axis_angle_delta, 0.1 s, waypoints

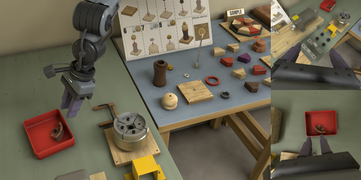R 632 -420 118, 37 -15 -92, -10 -99 12, 29. L 611 88 214, 25 -65 -72, -96 -25 -11, 94. Base. Camera 877 140 705, -50 -55 -66, -74 67 0

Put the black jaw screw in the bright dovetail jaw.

right position: 3.6 -3.8 -5.3; rotation: 0.27 -0.48 -0.84 17.8
left position: 0.0 0.0 0.0
base: 0.0 0.0 0.0
